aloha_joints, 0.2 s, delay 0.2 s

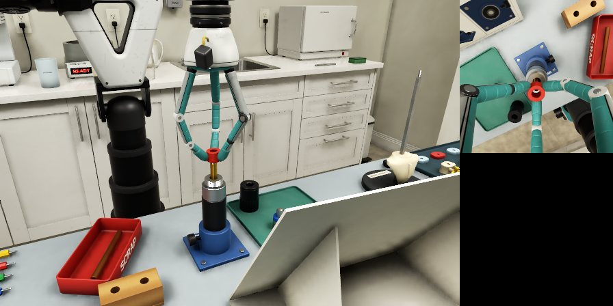R joints 105 15 -100 118 98 -78 -111, 434 89 203, 0 0 -100, -85 -53 0, 18, tips 0 -16 198, 13 8 199, -13 8 198. Torso joints 373. Base. Camera 927 -98 432, -84 37 -40, 40 91 0
[1.828, 0.260, -1.751, 2.056, 1.711, -1.365, -1.944, 0.11, 0.000, -0.016, 0.198, 0.013, 0.008, 0.199, -0.013, 0.008, 0.198, 0.373, 0.000, 0.000, 0.000]

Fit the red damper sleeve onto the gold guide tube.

[1.816, 0.260, -1.761, 2.060, 1.694, -1.358, -1.939, 0.02, 0.000, 0.000, 0.192, -0.008, -0.004, 0.190, 0.007, -0.004, 0.190, 0.373, 0.000, 0.000, 0.000]
